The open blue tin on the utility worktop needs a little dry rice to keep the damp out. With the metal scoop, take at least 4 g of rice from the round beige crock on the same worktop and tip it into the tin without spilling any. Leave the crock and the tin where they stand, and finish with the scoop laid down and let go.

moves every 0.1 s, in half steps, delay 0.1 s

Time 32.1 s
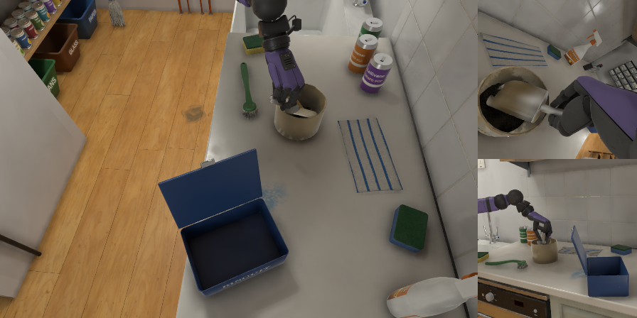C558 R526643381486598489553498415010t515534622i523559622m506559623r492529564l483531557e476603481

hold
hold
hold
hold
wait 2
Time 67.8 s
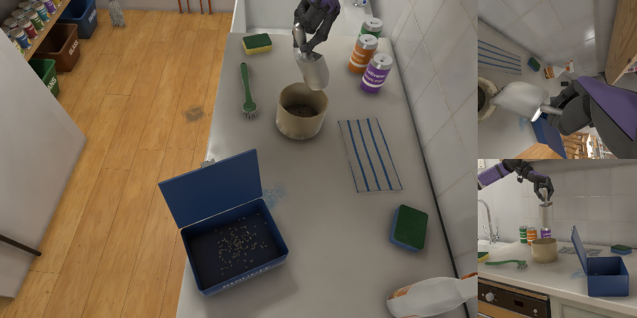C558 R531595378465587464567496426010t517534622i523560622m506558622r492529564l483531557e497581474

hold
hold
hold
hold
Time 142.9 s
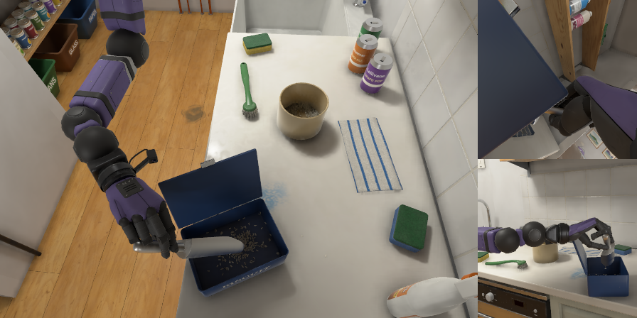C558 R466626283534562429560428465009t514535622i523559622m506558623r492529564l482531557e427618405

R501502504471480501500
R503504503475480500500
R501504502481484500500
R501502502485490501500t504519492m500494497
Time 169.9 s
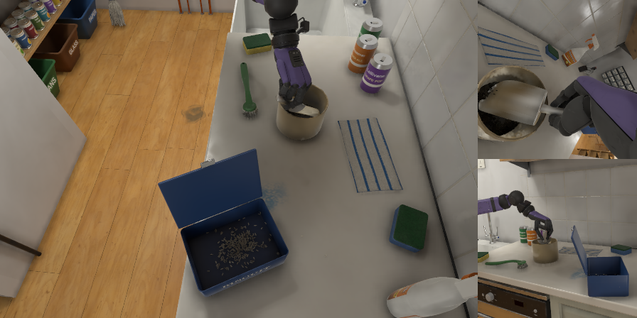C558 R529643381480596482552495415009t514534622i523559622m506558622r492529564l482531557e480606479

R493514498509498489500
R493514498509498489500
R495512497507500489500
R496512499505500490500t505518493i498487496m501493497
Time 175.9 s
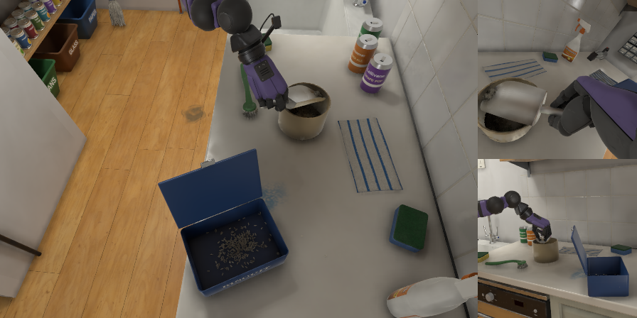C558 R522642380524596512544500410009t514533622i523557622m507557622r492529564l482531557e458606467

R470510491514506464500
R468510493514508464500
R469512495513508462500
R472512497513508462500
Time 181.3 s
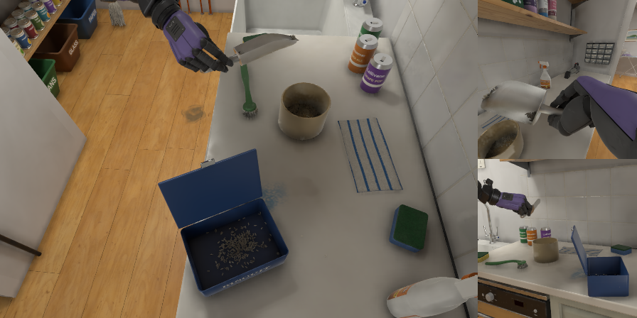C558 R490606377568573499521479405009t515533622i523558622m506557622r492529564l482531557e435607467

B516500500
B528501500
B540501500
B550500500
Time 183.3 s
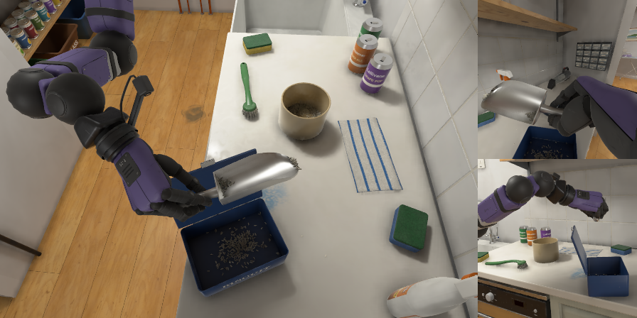C558 R483606297568573499521479405009t515534622i523558622m506557623r492529564l482531557e427607387

hold
R487514492502498499500
R473532481504498501500
R456552468505498503500
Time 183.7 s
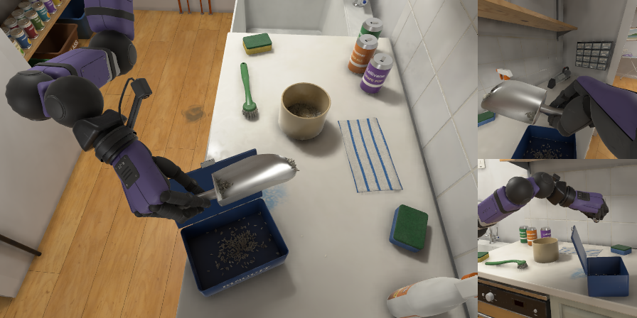C558 R481608296568573500522479405009t515534622i523558622m506557623r492529564l482531557e427607387

R450566462506498500500
R443576453506500500500
R440580452504502501500
R440584452503504503500
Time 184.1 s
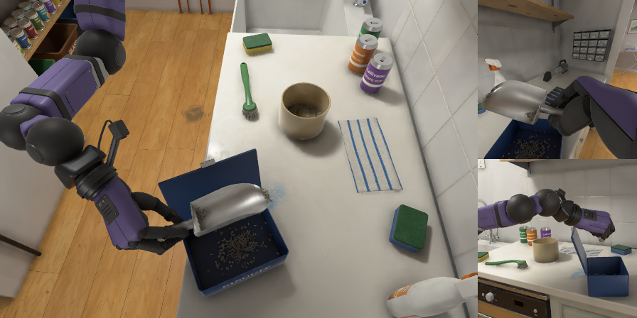C558 R470622288568574504523484404009t515534622i523558622m506557623r492529564l482531557e422604384

R441584454
R447572459498504507500
R455554466492504513500
R479520480483502518500
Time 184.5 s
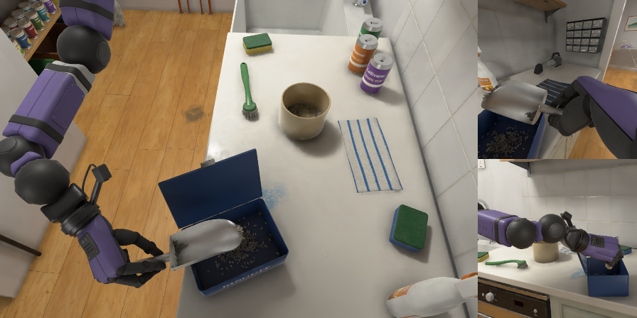C558 R458638279565576502522484404009t515534622i523558622m506557623r492529564l482531557e417598378

R499486490474498523500
R512470498470496524500
R514470504470498524500
R517472507470498524500
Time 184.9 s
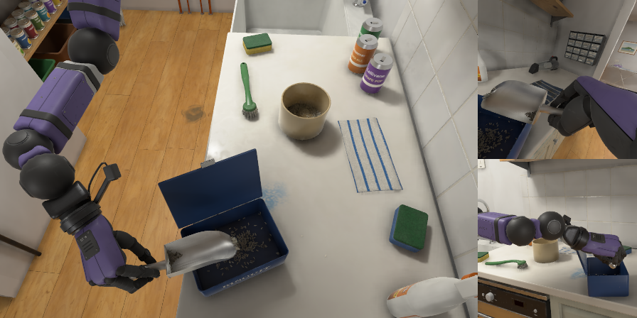C558 R457636276552585488527471408009t515534622i523558622m506557623r492529564l482531557e420602382

R518472509470496524500
R520472510471496526500
R521474514470498524500
R526478517470496524500
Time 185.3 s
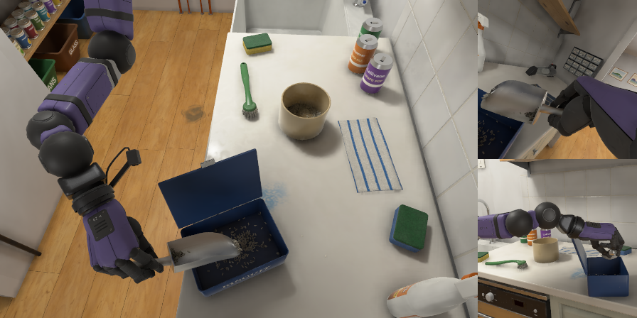C558 R460631277536589470535458416009t515534622i523558622m506557623r492529564l482531557e425609390

R525480517469496523500
R521484514468492519500
R518492515466488513500
R509496508466482505500
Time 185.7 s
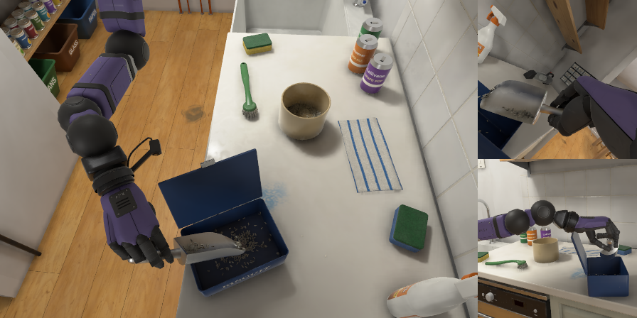C558 R465627280524585452546447429009t515534622i523558622m506557623r492529564l482531557e430615399

R506500506466478499500
R503500501467478496500
R506502504468478498500
R503502503468478498500
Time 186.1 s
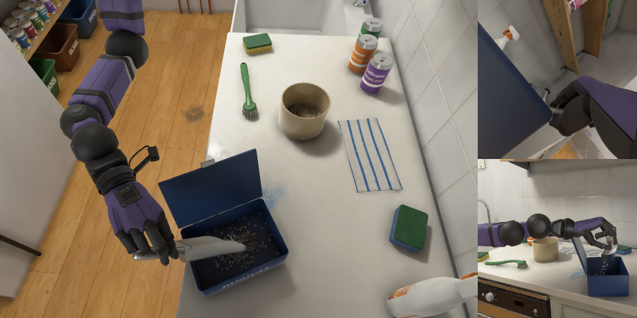C558 R467626281532571437555432451009t515534622i523558622m506557623r492529564l482531557e429617402

R502504506468476498500
R503504503470476497500
R503506503470476497500
R503504503470478497500
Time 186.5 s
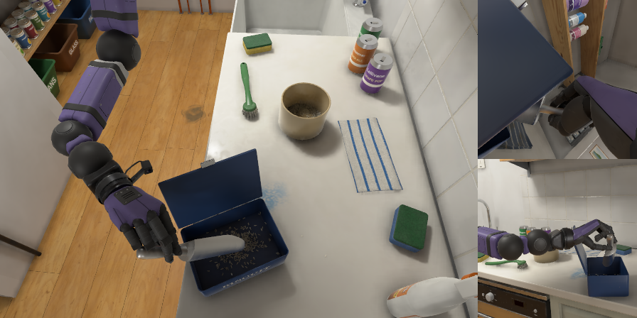C558 R468627281544555429561424478009t515534622i524558622m506558623r492529564l482531557e425614398

R501504504472480499500
R501504504479484499500
R501502502485490499500
R501500502493494498500t504521491m500495498
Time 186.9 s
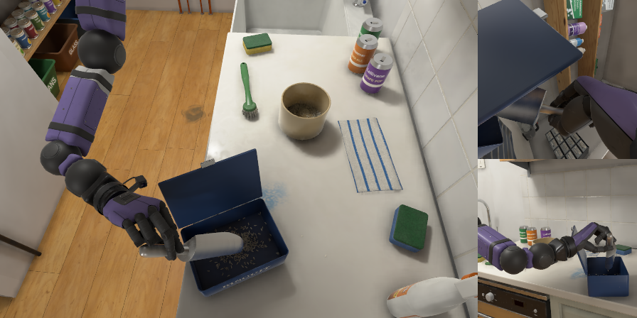C558 R468627282553541426561421500009t515534622i524558622m506558623r492529564l482531557e420607388

hold
hold
hold
hold
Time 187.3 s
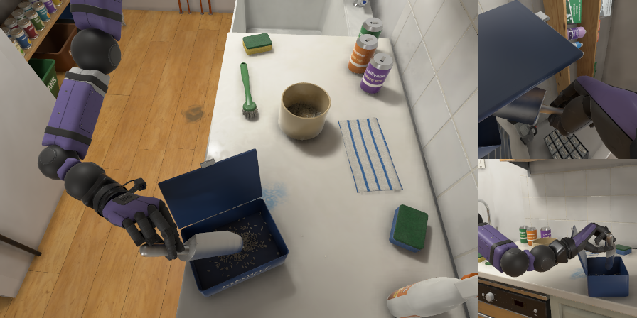C558 R468627282555539426561421503009t515534622i524558622m506558623r492529564l482531557e419604385

hold
R501500502
hold
hold
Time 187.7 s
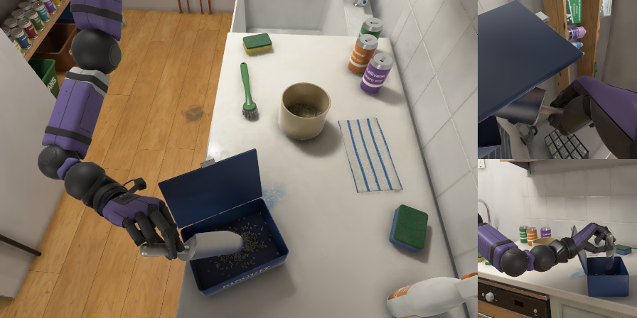C558 R468627283555539426561421503009t515534622i524558622m506558623r492529564l482531557e419605385

R500500500
hold
hold
R504480486
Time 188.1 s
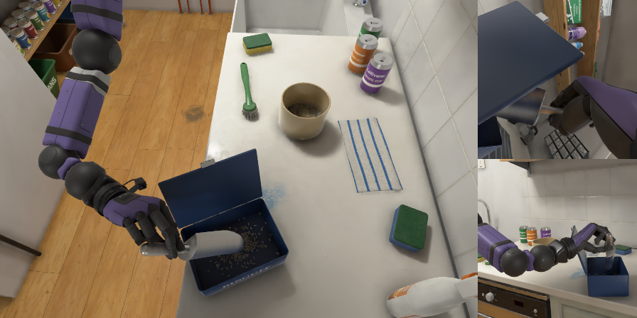C558 R468627283555539426561421503009t515534622i524558622m506558623r492529564l482531557e419605385

R505468475
R501488489
R497520516
R501510508
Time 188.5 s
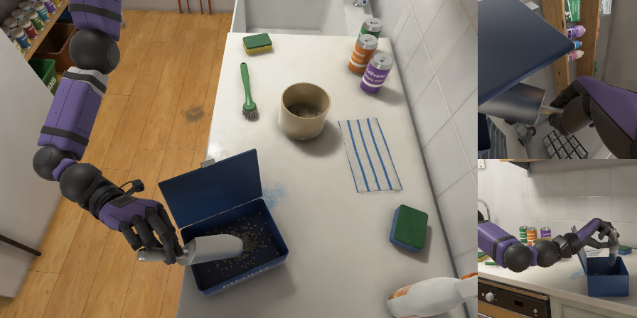C558 R469624280555539426561421503009t514534622i524558622m506558623r492529564l482531557e419603384

R503478484
R501488491t505521491m500494497
R495524518
R495530523
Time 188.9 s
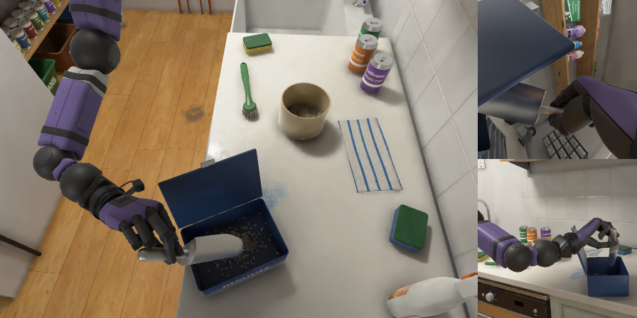C558 R469624281555539426561421503009t514534622i524558622m506558623r492529564l482531557e420603384

hold
R500500500
hold
R500498500
R497490497504504501500
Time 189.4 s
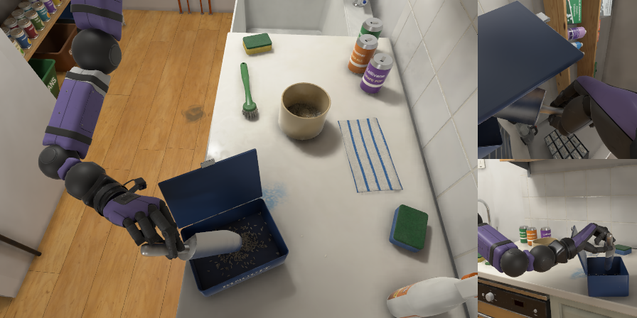C558 R468627283555539426561421503009t515534622i524558622m506558623r492529564l482531557e419605385

R492480496513510500500
R490468495519514500500
R487458492523518499500
R486452488527522500500
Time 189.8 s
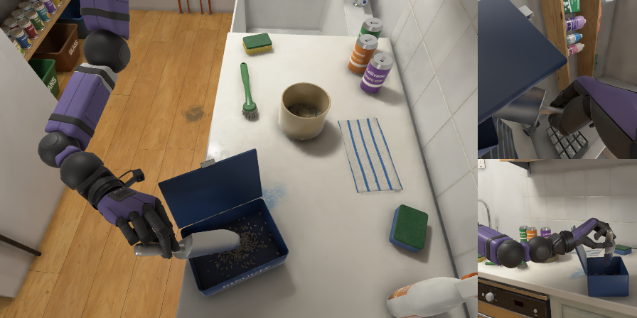C558 R467623282549547427561421491009t515534622i524558622m506558623r492529564l482531557e421610392

R489454493529524499500
R497454499530522496500t506521491
R508458510531520492500
R521464527529516486500
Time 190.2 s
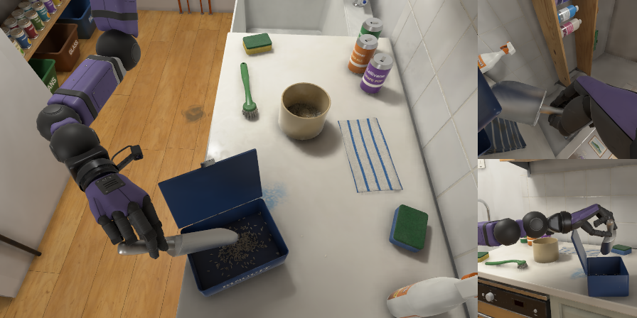C558 R465614281539562432556425465009t515534622i524558622m506558623r492529564l482531557e425614399

R533472544529512480500
R543478553527508474500
R546480557527506472500
R548482562525506473500
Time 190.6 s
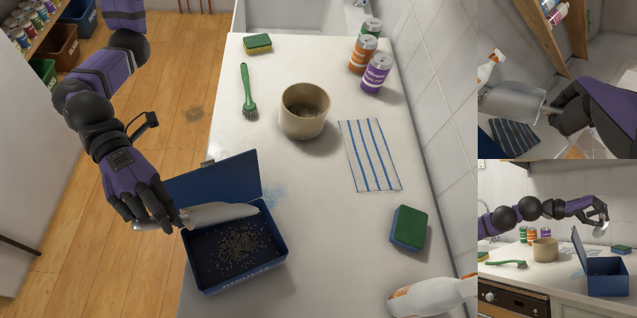C558 R472609290544569442541427445009t515534622i524558622m506558623r492529564l482531557e429618406

R548482564525506473500
R551484567527506472500
R550484568527506472500
R549488572527506472500
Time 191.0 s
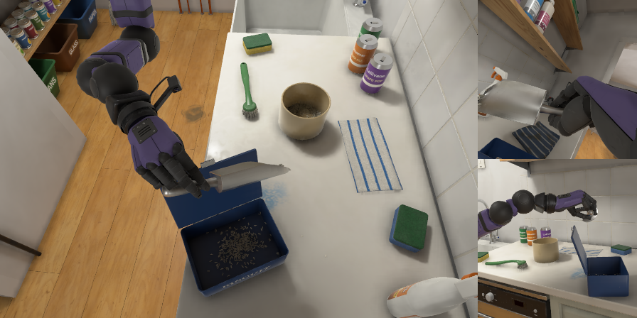C558 R483605304555569453525433430009t515534622i524558622m506558623r492529564l482531557e432622415

R549492574527504474500
R550498576529504474500
R548504581530506476500
R541514588532506481500
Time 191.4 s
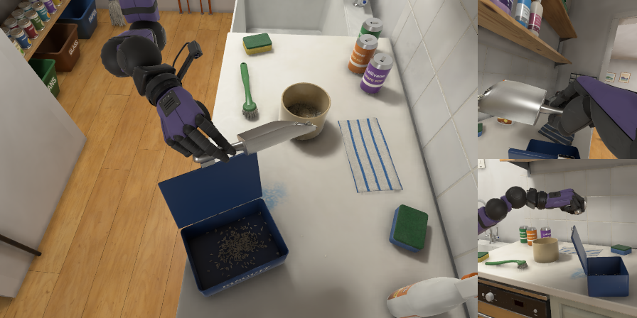C558 R494604320566566464510445417009t515534622i524558622m506558623r492529564l482531557e435625426

R534526590533508485500
R522544587534510489500
R515562584536510495500
R505580561535510499500
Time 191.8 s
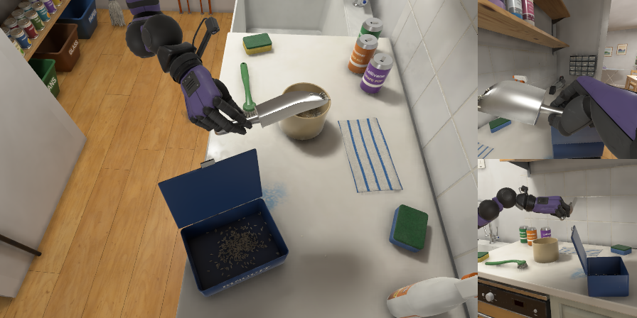C558 R500611339571567476500466406009t515534622i524558622m506558623r492529564l482531557e434626441

R500594538532512502500
R498604513530512507500
R499606496526512508500
R500606481522512510500
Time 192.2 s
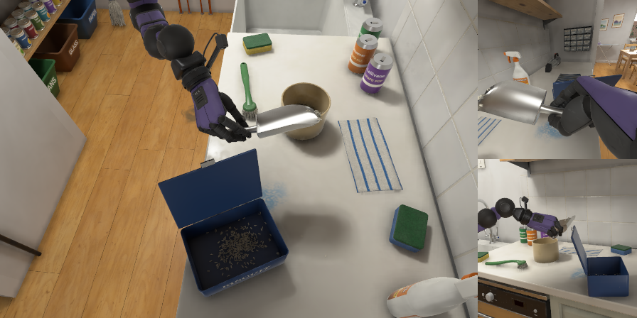C558 R500631346567573486492488401009t515534622i524558622m506558623r492529564l482531557e430626451

R501606477518512511500
R503600472516512511500
R505594471514512512500
R504582480511508513500
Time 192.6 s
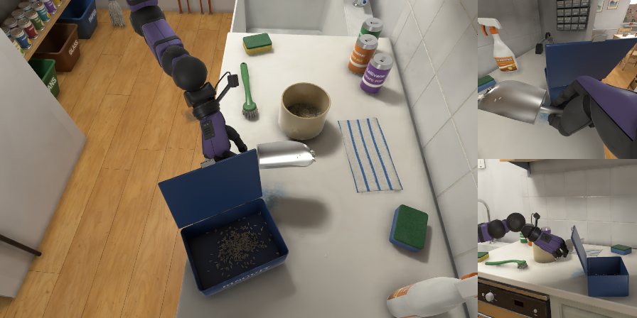C558 R501653341561579491484501401009t516534622i524558622m506558623r492529564l482531557e431626448

R503570489506504513500m499493497
R501554497504502513500
R501538497503500516500
R502524499503498516500
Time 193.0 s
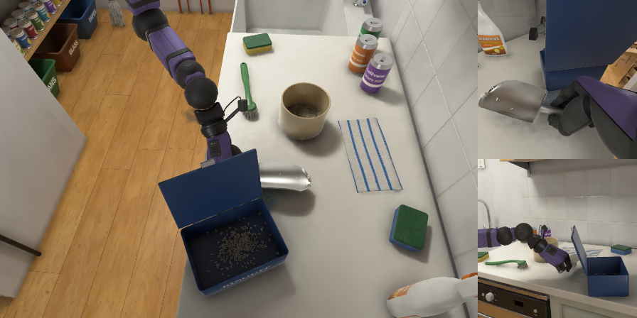C558 R501667339553585493481504402009t516534622i524559622m506557623r492529564l482531557e434626443

R502516499502500512500
hold
R502500499501500502500
R498500501
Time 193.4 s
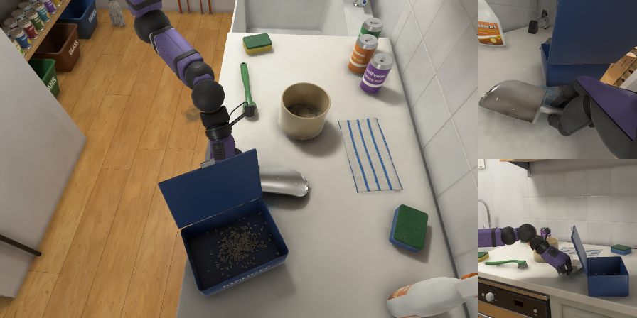C558 R501670339546588494481504402009t516534622i523559622m506557623r492529564l482531557e436626441

hold
hold
hold
hold
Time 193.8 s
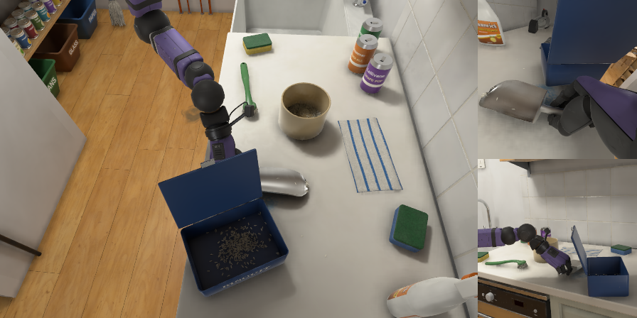C558 R501670339546589495481504402009t516534622i523559622m506557623r492529564l482531557e436626440

hold
Rt502511496i499495498m500497498
Rt501500500i500501500m501500500r500500501l501500500
Rt500498500i500501500m500501500r500501500l500501500
Rt500498500i500502501m500503500r500500499l500500501
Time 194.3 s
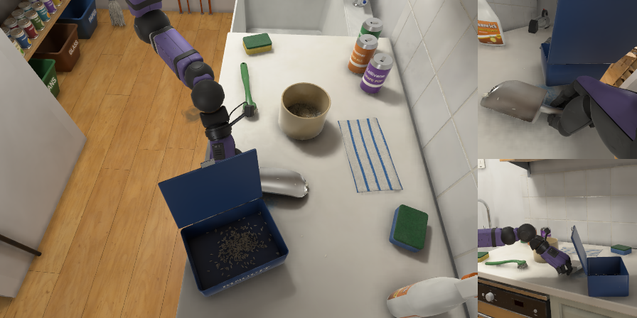C558 R501670339546589495481504402012t516532622i524560622m506558623r492529564l483531557e436626440

Rt500497500i500503501m499504500r500500499l500499500
Rt500493500i500508501m500509500r500500503l500500502
Rt500487500i500517501m500515500r500501507l501499506
Rt499490500i500514500r499500506l500501509
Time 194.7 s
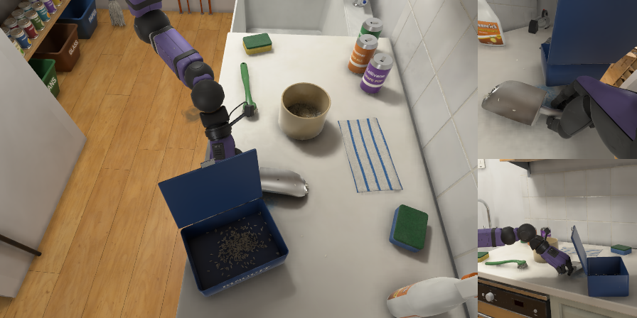C558 R501670339546588495481504402024t516527622i524566623m506566623r492529566l482531558e436626441

Rr500499506l500501505
Ri500501499r500500505l500502508
Rr500501503
Ri500499500r499501503
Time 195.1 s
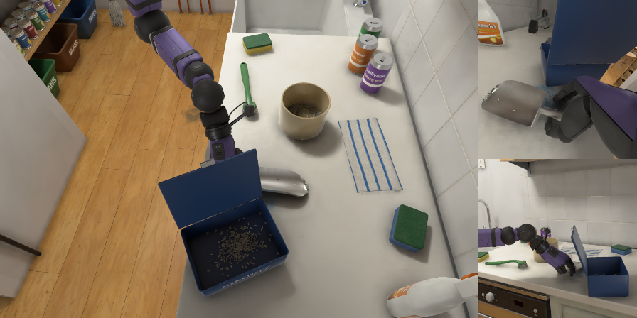C558 R501670339546588495481504402043t515519622i524577623m506576623r492529574l482531567e435626441

R500490500r499501502
R500470500r500501502
R502448499t500501500r500501501
R502432499
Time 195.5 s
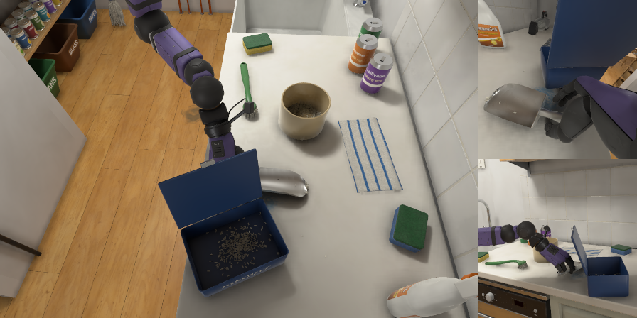C558 R501666339546588495481504402043t515518622i524576623m506576623r492531578l482532570e436626440

R500422500
R499416498
R501420497
R501428497
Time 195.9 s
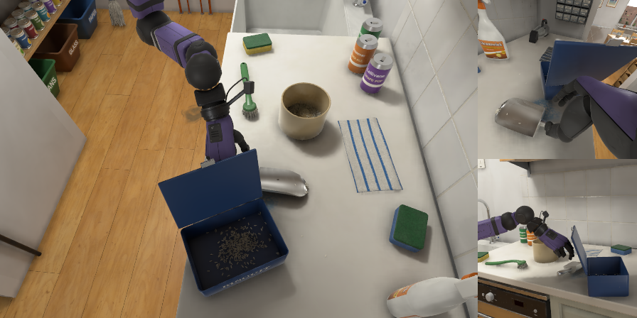C558 R501650339546588494481504402042t515519622i524576623m506576623r491531578l482532570e438626438

R500438500501500502500
R500446500
R503458501
R503478501
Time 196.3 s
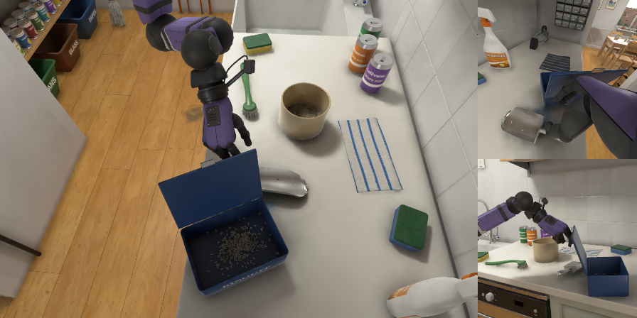C558 R501637339546588494481503402042t515519622i524576623m506576623r491531578l482532570e446624430

hold
R497504499
R497502499500500500500
hold
